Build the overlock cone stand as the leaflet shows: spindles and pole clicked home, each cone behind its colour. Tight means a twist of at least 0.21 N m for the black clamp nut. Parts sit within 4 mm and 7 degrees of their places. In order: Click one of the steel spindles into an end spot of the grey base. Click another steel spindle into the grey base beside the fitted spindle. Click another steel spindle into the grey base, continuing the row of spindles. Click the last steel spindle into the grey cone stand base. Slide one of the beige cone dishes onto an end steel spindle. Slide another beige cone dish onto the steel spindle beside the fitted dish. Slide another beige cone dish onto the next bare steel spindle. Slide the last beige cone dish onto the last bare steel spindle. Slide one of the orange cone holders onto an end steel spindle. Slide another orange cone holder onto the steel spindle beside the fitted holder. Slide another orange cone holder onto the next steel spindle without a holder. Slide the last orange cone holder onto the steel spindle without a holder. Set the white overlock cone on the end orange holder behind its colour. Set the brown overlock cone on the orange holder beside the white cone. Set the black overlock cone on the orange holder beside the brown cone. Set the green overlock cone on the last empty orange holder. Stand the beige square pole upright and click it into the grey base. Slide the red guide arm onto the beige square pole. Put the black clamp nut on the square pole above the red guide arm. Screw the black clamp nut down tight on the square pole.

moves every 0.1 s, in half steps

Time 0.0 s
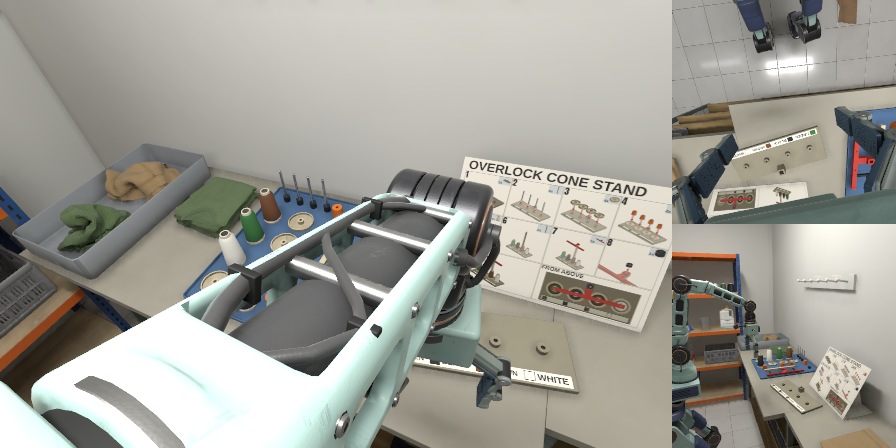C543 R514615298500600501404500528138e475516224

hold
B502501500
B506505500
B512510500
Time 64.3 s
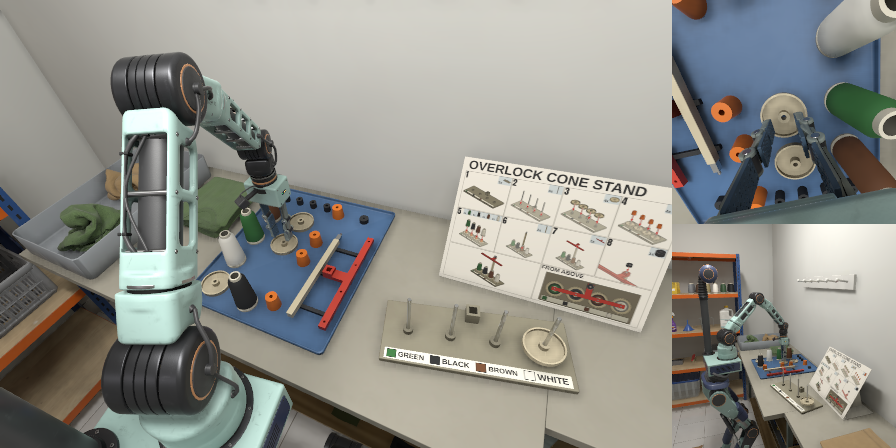C543 R441672431500600501408500540034e438543365

hold
hold
R500506500
R500514500
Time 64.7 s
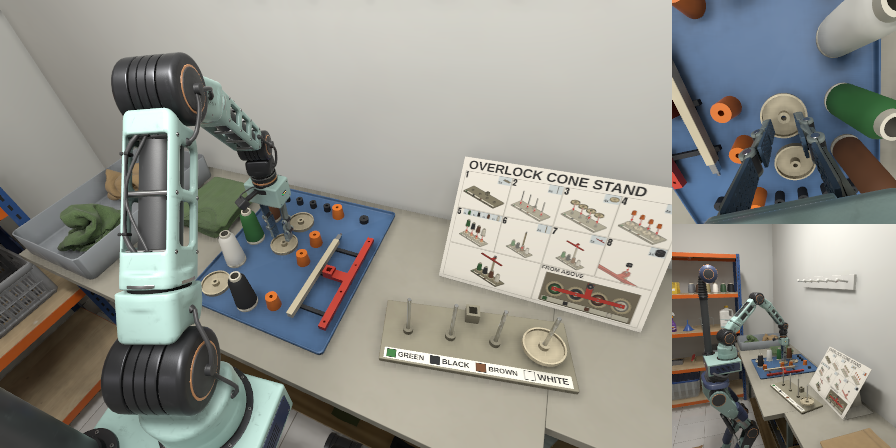C543 R441673430500600501408499540034e438543365

R500526500
R500534500
R500530500
R500520500
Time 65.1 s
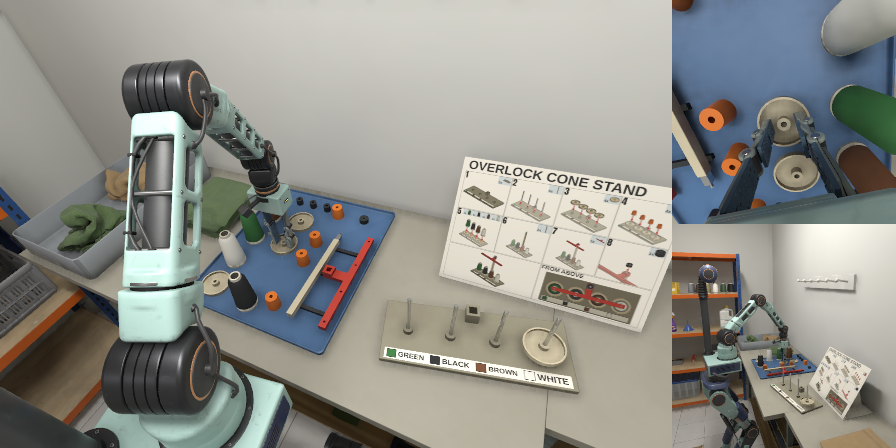C543 R441679430500600501408499540034e438546368

R500508500
hold
hold
R500500500500500500466
hold
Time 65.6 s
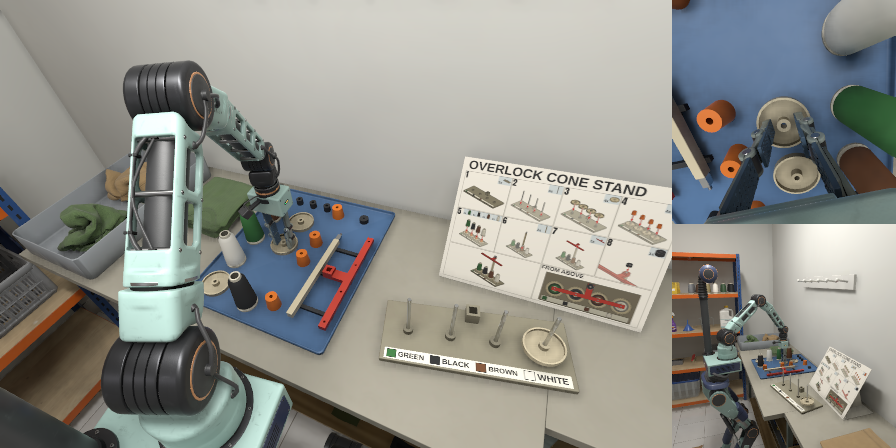C543 R441680430500600501408499540033e438547369

hold
hold
hold
hold
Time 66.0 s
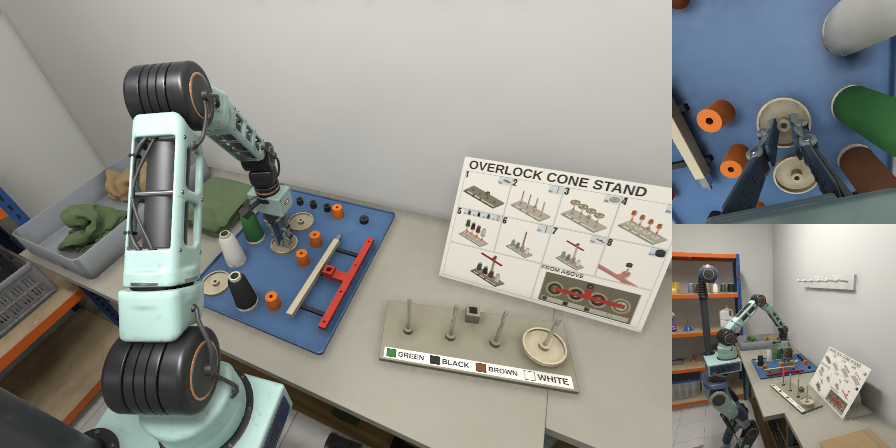C543 R441680430500600501408499540019e438547369

hold
hold
R502484500
R506466497
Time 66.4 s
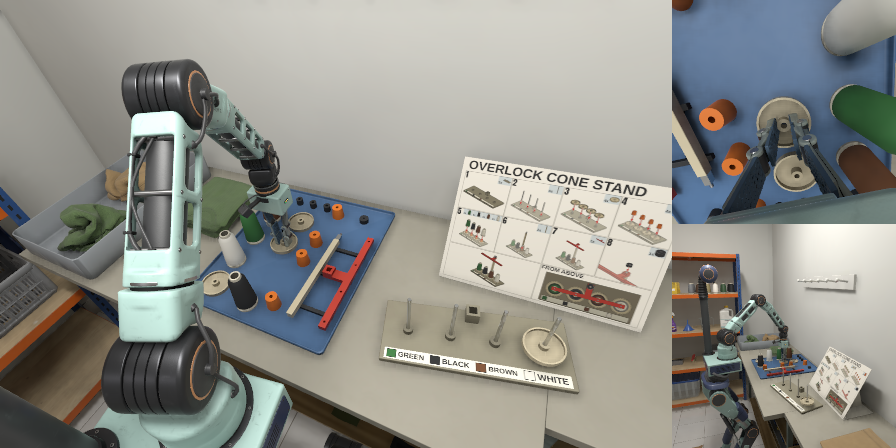C543 R441678430500600501408499540019e438546368

R524446484
R544434470498502500500
R563436456498506500500
R576446448498508500500
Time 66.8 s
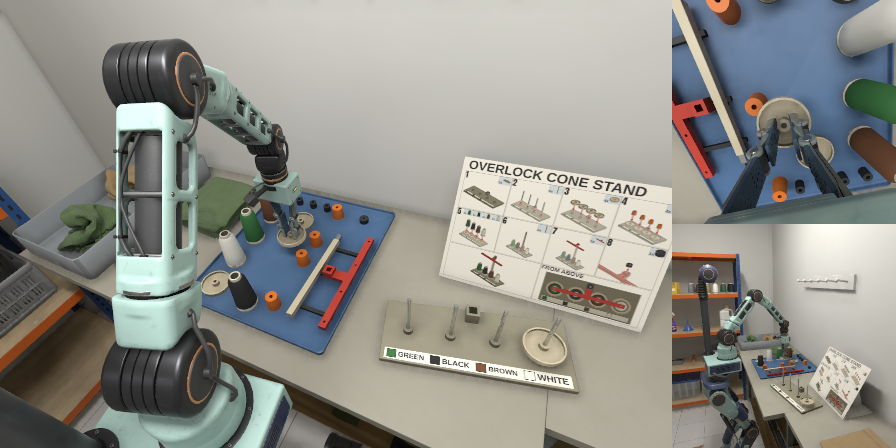C543 R452665423500600501409499542019e442537359

R583456443500508500500
R587462442500506500500
R589468440498506500500
R587472440498508500500
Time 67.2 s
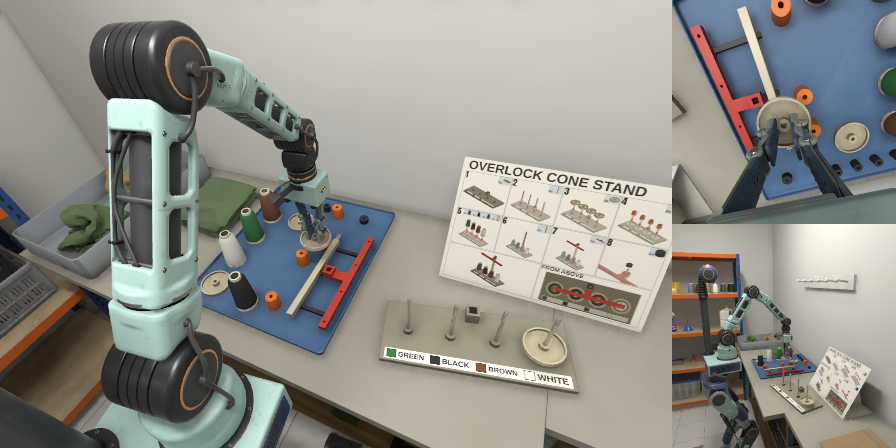C543 R471657410499600501412499547019e448530347

R589474440498508498500
R589474440500508498500
R591476441500508500500
R589480440498508500500
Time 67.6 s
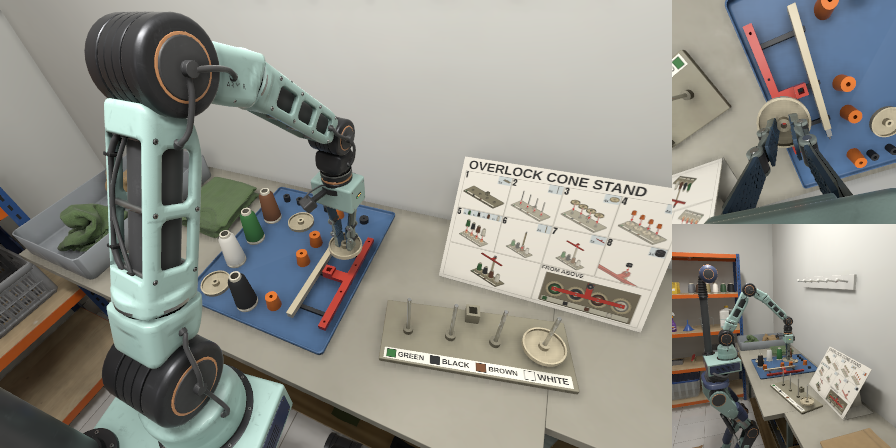C543 R491651396499600502415499552019e454526339

R589482440498508498500
R589482440500508498500
R591482439500508498500
R591484439500508500500
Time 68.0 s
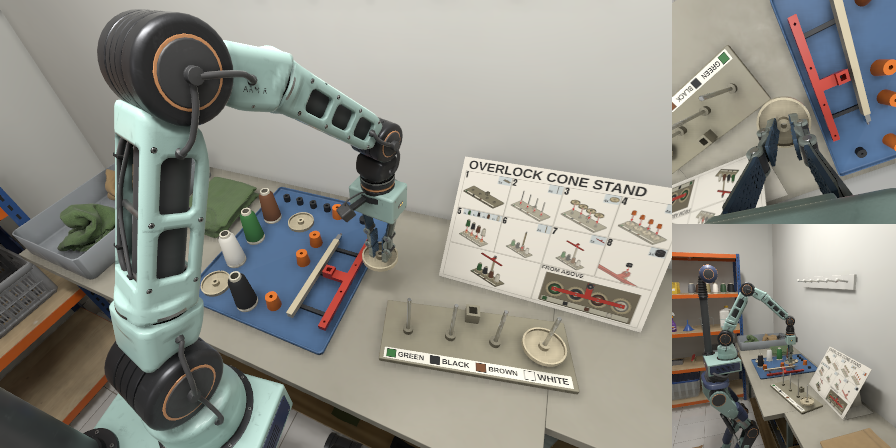C543 R510647383500600501418499557019e459525333

R589486440500506500500
R593488437500508498500
R591488439500508498500
R591490438498508500500
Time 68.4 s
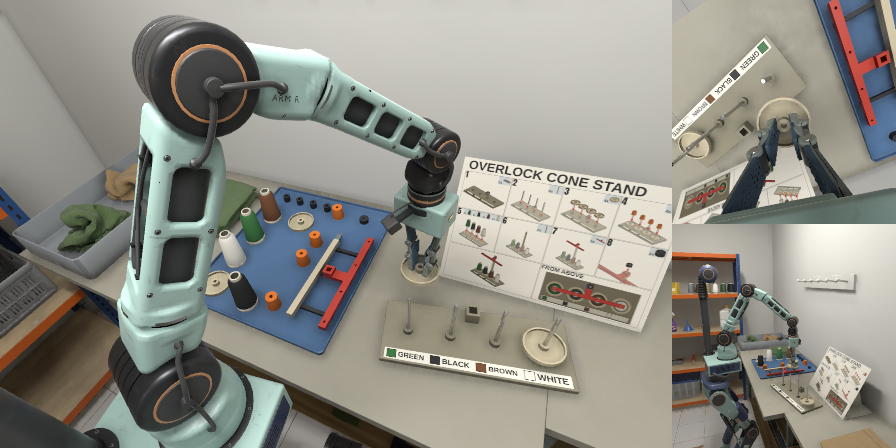C543 R530644369500600501421499562019e466527330

R591490438500508500500
R591492439500508498500
R593494439500508498500
R591498439500506498500
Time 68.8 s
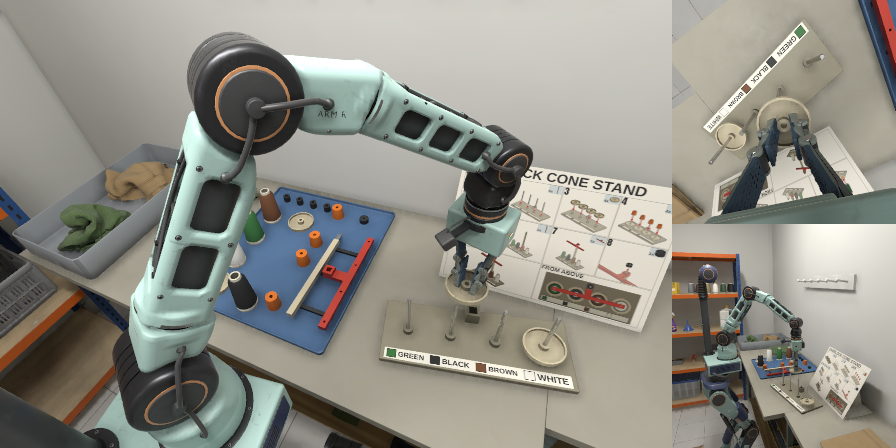C543 R551643355500600501425499566019e476531328

R585502442500504498500
R573506451500504498500
R549514467
R526516483
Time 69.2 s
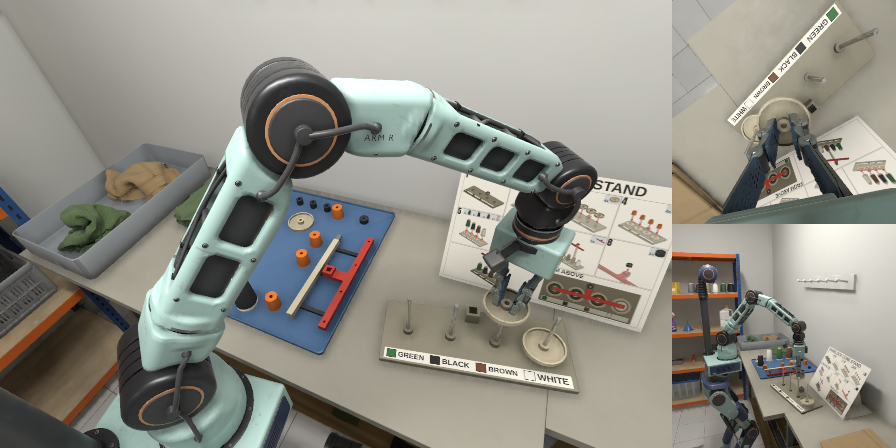C543 R564645346500600501427499568019e486537326

R507510495
hold
R500500500
hold
hold
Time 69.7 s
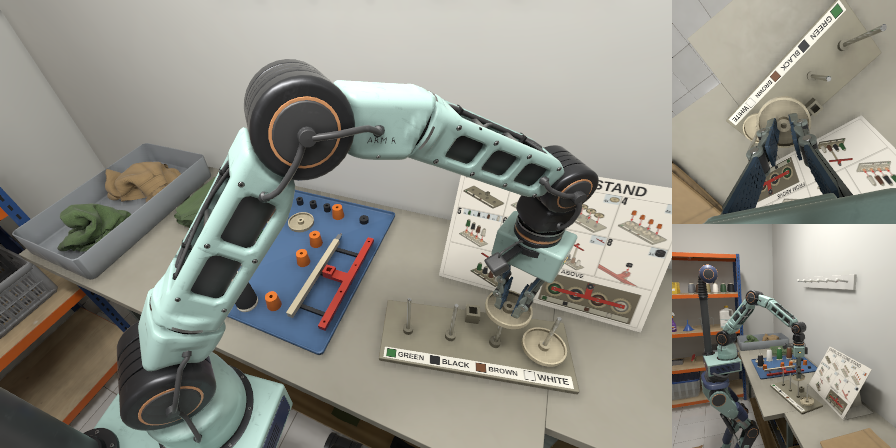C543 R565646345501600501427500568019e487538326

R500506502
R500512502
R500514500
R498512500
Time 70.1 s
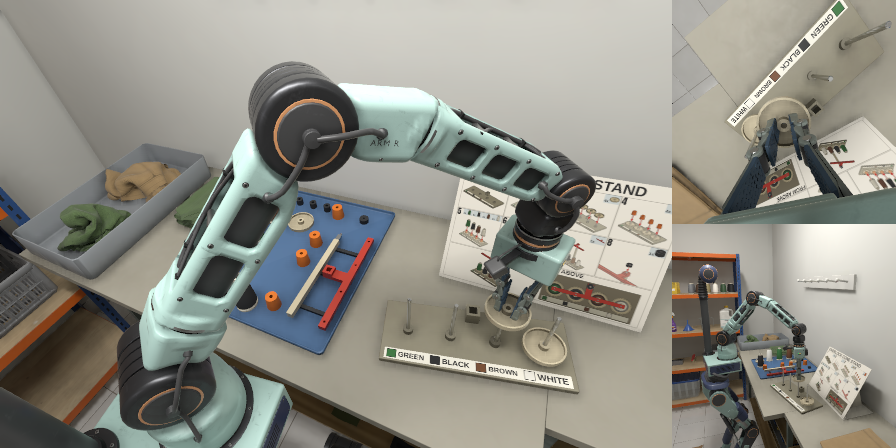C543 R565648346501600501427500568019e488538327

R500508500
hold
R500500500
hold
R500500500
R500510500
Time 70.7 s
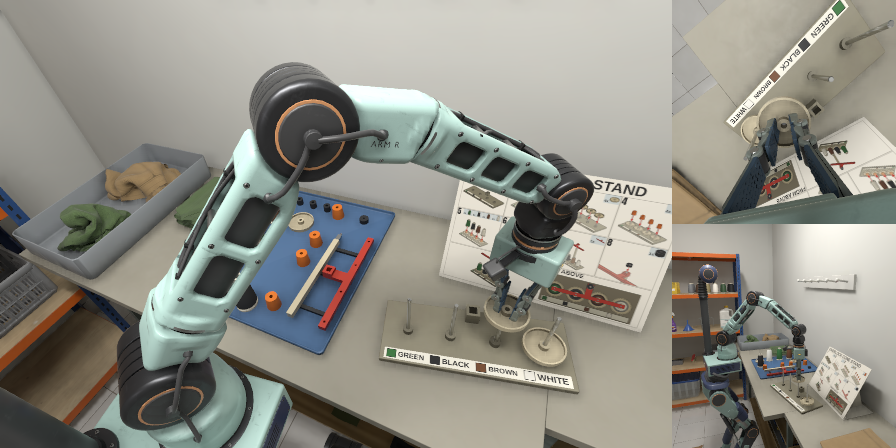C543 R565649346501600501427500568019e488539327

R500522500
R500544500
R500562500
R500576500
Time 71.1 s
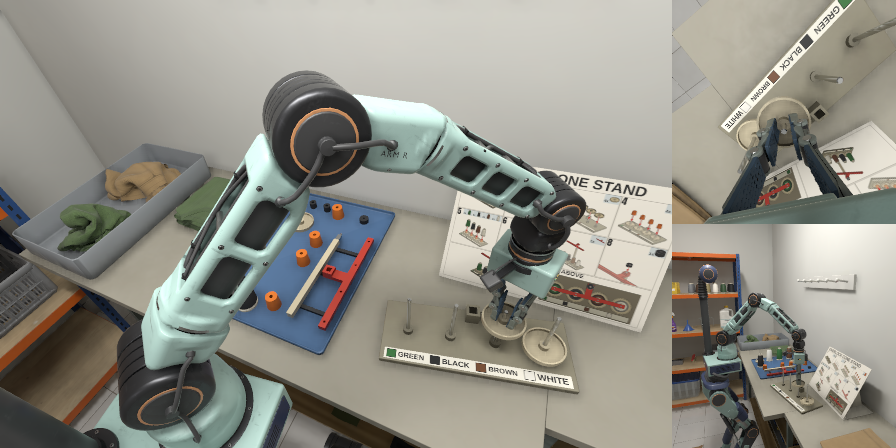C543 R565658346501600501427500568019e492542328

R500580500
R500568500
R498548500
R498528500
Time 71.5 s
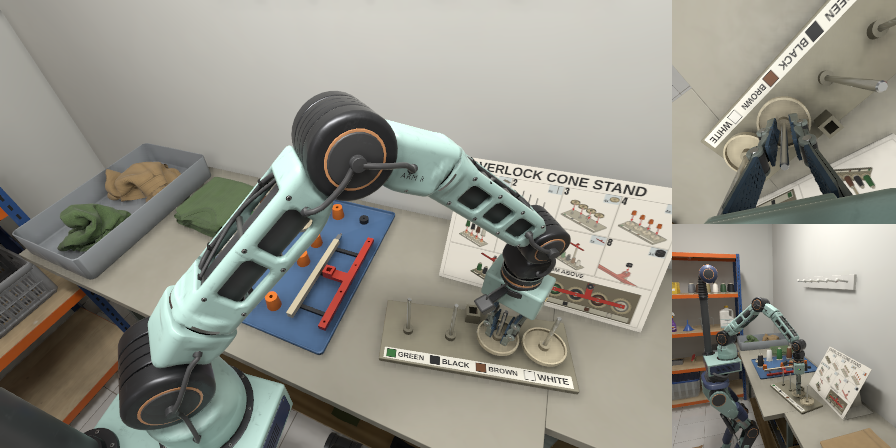C543 R565673346501600501427500568019e497548330

R500516500
hold
R500502500
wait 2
R500502500500500500512
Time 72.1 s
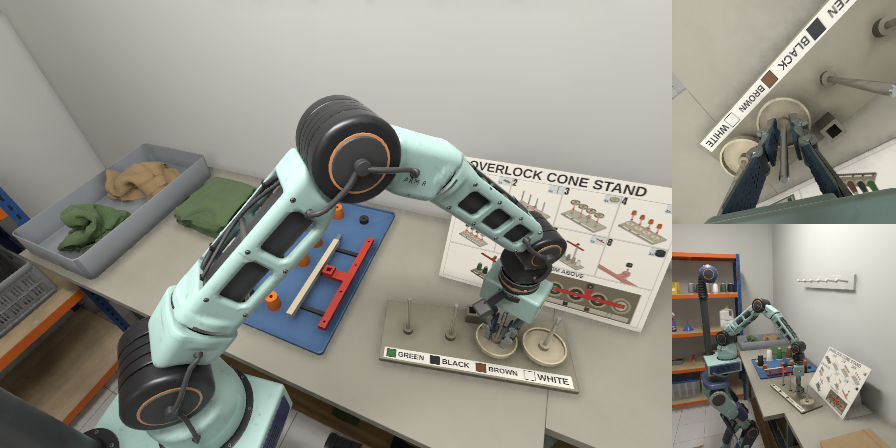C543 R565675346501600501427500568019e498549330

hold
hold
hold
R500494500
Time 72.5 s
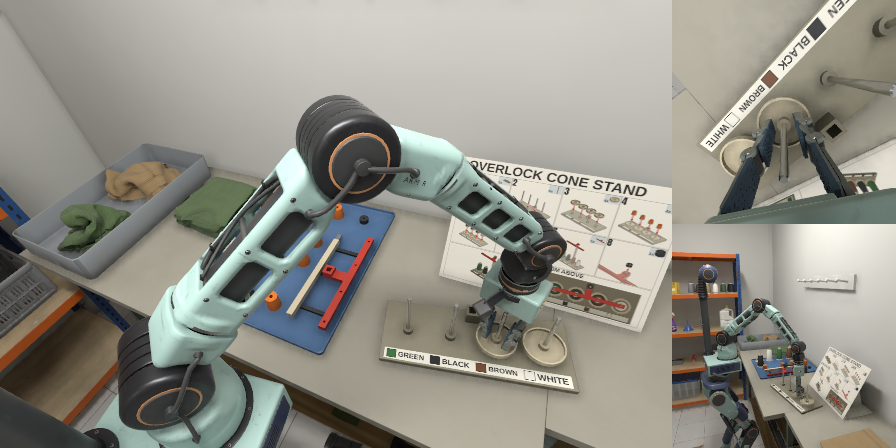C543 R565675346501600501427500568031e498549330

R500480500
R500454500
R500426500
R500408500
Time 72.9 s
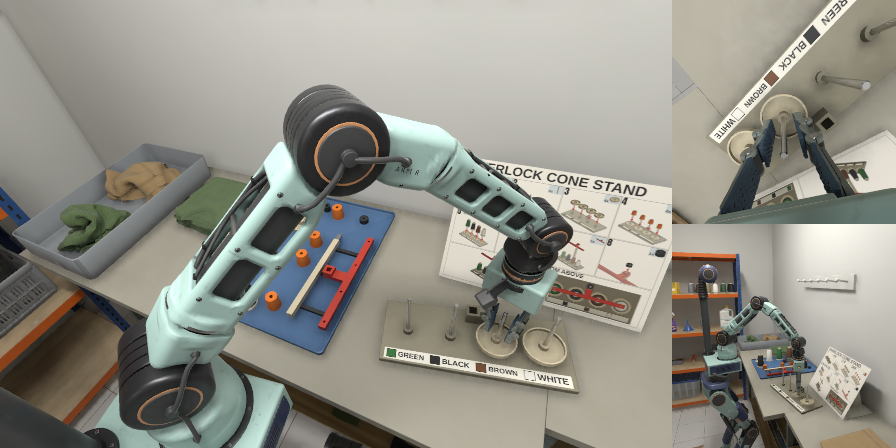C543 R565665346501600501427500568031e494545329

R500400500
R493416505
R483436517
R464462537
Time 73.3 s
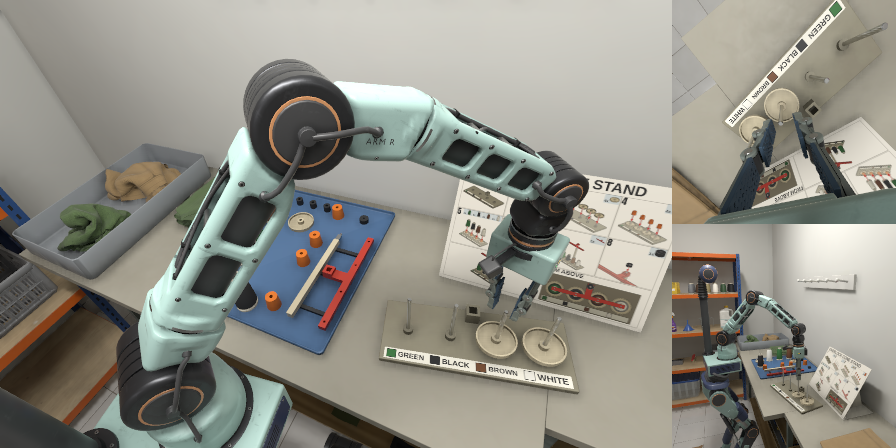C543 R563647347501600501427500568031e486537327

R441480557500496502500
R427492568
R421500573498494500500
R422506575498494500503
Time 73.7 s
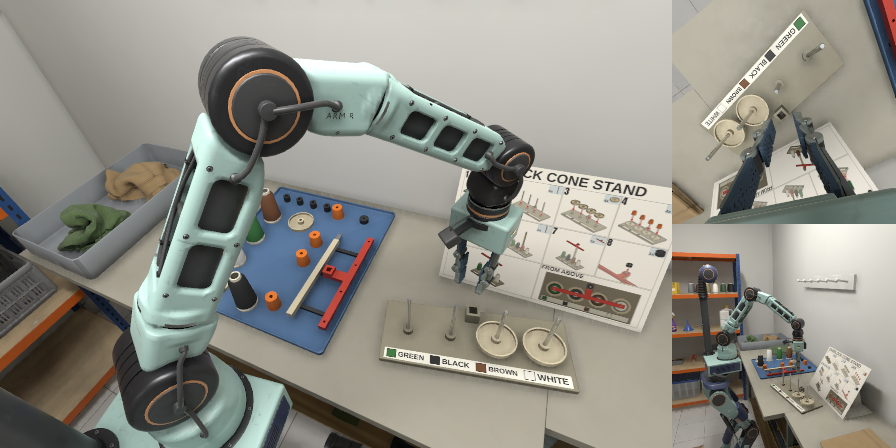C543 R548644361501600501425500566031e477532330

R422508575500494502500
R423510572500494502500
R421512573500494500500
R421514573500494500500
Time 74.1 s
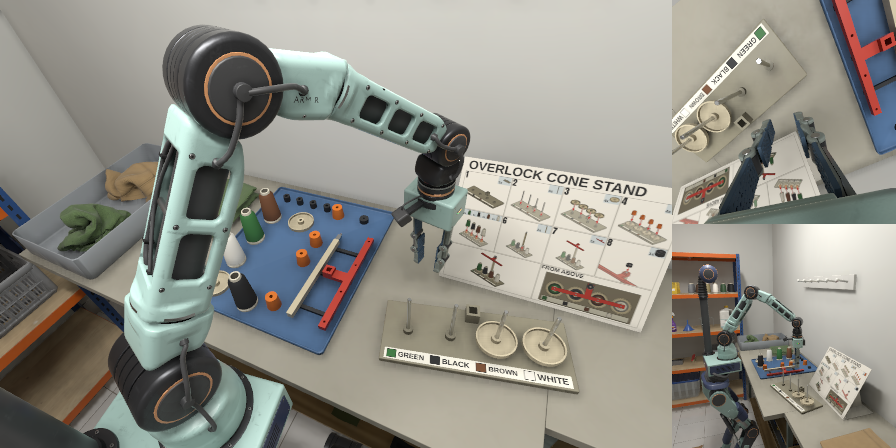C543 R531646378501600501422500562034e469530335

R421514573500494502500
R423516572500494502500
R424516574502494500500
R423518572502494500500
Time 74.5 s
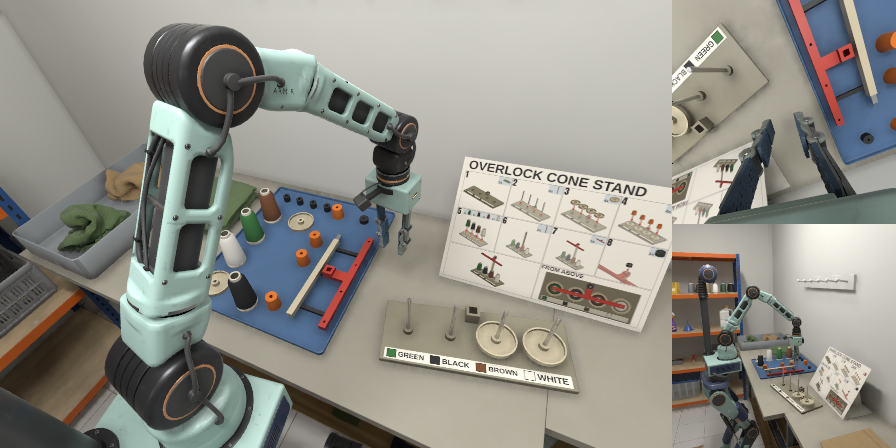C543 R514650394501600501419500559034e463531341

R421518571500494502500
R423518572500494502500
R424518574500494500500
R421522573500494500500
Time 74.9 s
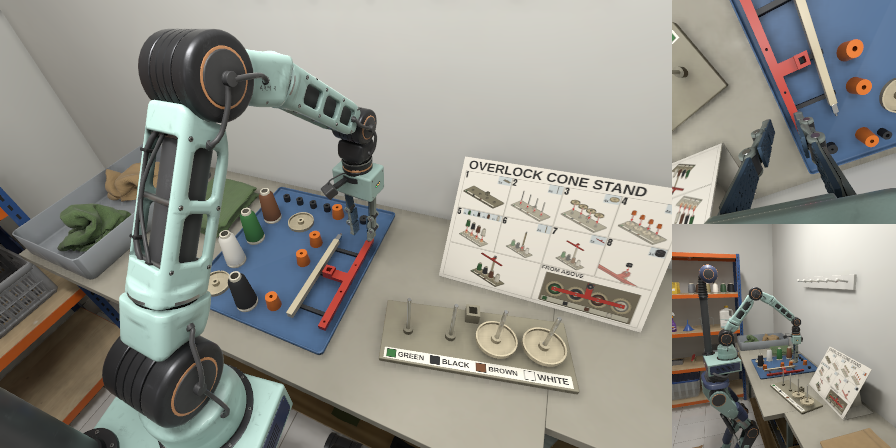C543 R497654410500600500416500555034e458534349

R423522572502494500500
R425522572502492502500
R423522572502492502500
R423524572500494500500
